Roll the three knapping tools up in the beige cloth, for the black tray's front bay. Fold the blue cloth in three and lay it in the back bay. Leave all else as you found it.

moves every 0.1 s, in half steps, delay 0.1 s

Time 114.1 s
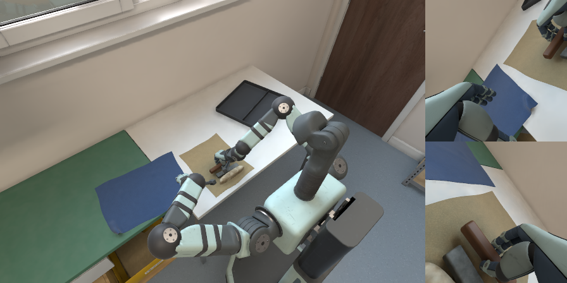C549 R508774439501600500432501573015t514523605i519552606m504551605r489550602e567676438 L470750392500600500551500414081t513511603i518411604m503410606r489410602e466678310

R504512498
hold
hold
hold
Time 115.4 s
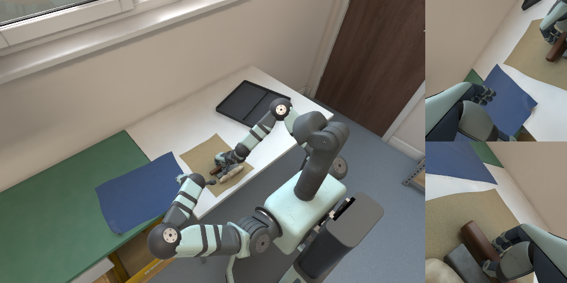C549 R508776439500600500432500573015t514523605i519552606m504551605r489550602e566677439 L471750392500600500551500414081t513511603i518411604m503410606r489410602e466678310

Rt500499500i501500500m500501500r500501500
R503492500i501501500
R503476500m500501500r500501500
R503460500t500500499i500501500m500501500r500501500
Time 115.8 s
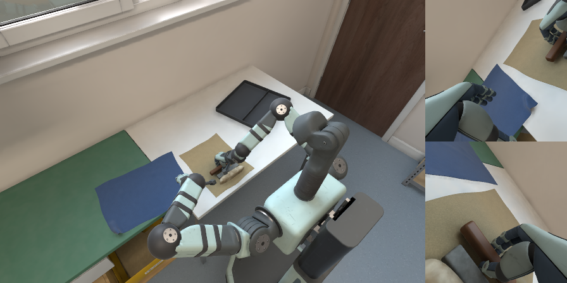C549 R508775439500600500432500573019t514521605i519553606m504552606r489551603e568676438 L470750392500600500551500414081t513511603i518411604m503410606r489410602e466678310

R508452496t500498500i500503500m500503500r500503500
R516452490500502500500t499494499i500508499m500507499r500509500
R534464473500506500500t499492500i499509499m500510500e516472490
R552476457500508500500t499491500i499511500m500511500r501509500e510474485
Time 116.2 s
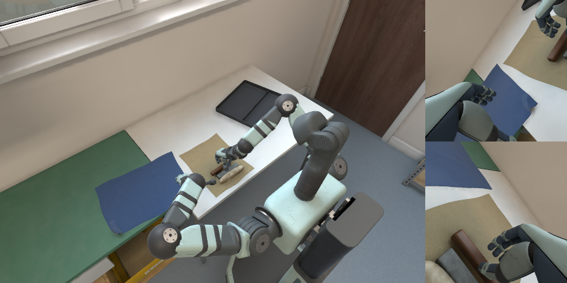C549 R510765438500600500433500574026t514518605i519558606m504557605r489556603e572669436 L471750392500600500550500414081t513511603i518411604m503410606r489410602e466678310

R560484451500508500500t499492500i499509500m500510500r500510500e505474478
R556488453500508500500t500496500r500509500e501476473
R535492472t500498500e499486482
R515498491m499501500e499496494
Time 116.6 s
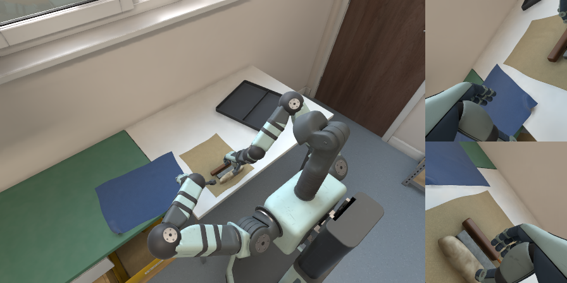C549 R522762428500600500437500578045t513510605i518568606m504568605r489567603e573663431 L471750392500600500551500414081t513511603i518411604m503410606r489410602e466678310

Re499502502
hold
hold
hold
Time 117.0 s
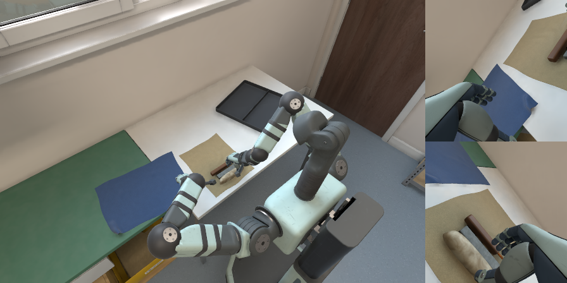C549 R523762428500600500438500578046t513510605i518569606m503568605r489569603e573663431 L470750392500600500551500414081t513511603i518411604m503410606r489410602e466678310

hold
hold
R501526496
R500552490
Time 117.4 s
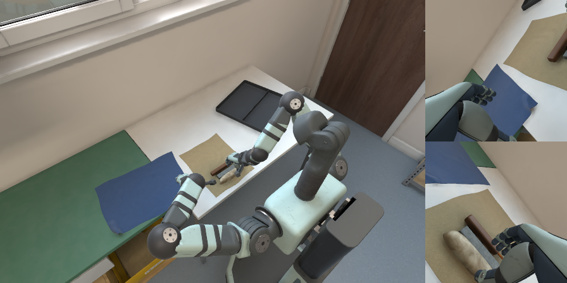C549 R523764427500600500438500578046t513510605i518569606m503568605r489569603e571665431 L471750392500600500551500414081t513511603i518411604m503410606r489410602e466678310

R502550488
R506532489
R514516488
R517510485
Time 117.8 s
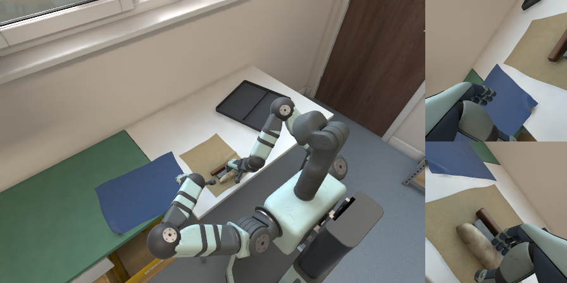C549 R523772425500600500438500578046t513510605i518569606m503569605r489569603e565670430 L470750392500600500551500414081t513511603i518411604m503410606r489410602e466678310

R512512489
R506520492i500499500
R502514497
R504504498m501500500
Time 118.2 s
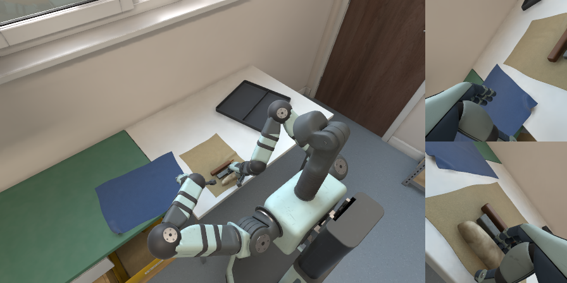C549 R525775423500600500438500578046t513510605i518569606m503569605r489569603e562671428 L470750392500600500551500414081t513511603i518411604m503410606r489410602e466678310

hold
hold
hold
R500498500t500504500m500496500r500496500
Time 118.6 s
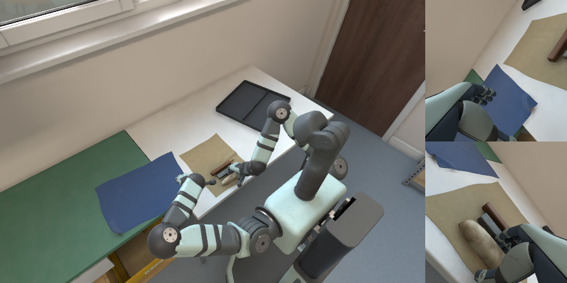C549 R525775423500600500438500578046t513510605i518569606m504569605r489569603e562672428 L471750392500600500551500414081t513511603i518411604m503410606r489410602e466678310

R498498503t500505500m499495500r500495500
R499500504r500495500
R499500504t500505500m500501500r500494500
Rt500504500r500494500
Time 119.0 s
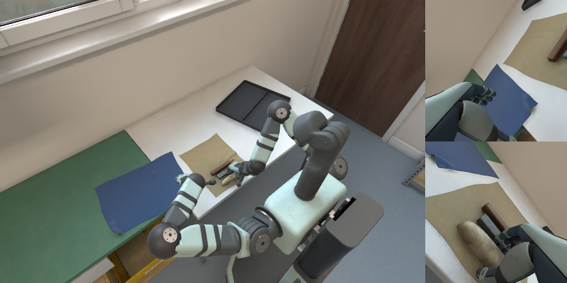C549 R524775424500600500437500578039t513514605i518569606m503565605r489563603e562672429 L471750392500600500551500414081t513511603i518411604m503410606r489410602e466678310

R499500504t500504500m500503500r500494500
R499500504t500504500r500499499
R499498504t500504500
Rt500505500
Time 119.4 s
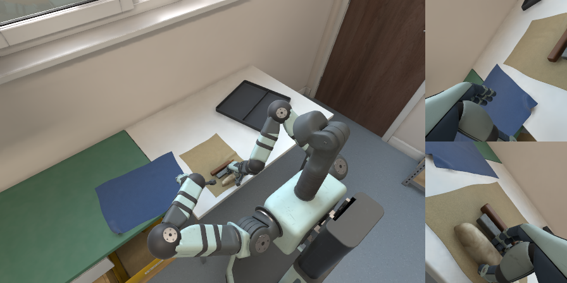C549 R523775425500600500437500578036t513519605i518569606m503567605r489559602e563672429 L471750392500600500551500414081t513511603i518411604m503410606r489410602e466678310

Rt500502499i500498500m500499500r500503500
R503500500t500508498i500494500m500497500r500502500
Rt501515495i500490499m500495499r501500500
Rt502520494i500488498m500494499r501498500
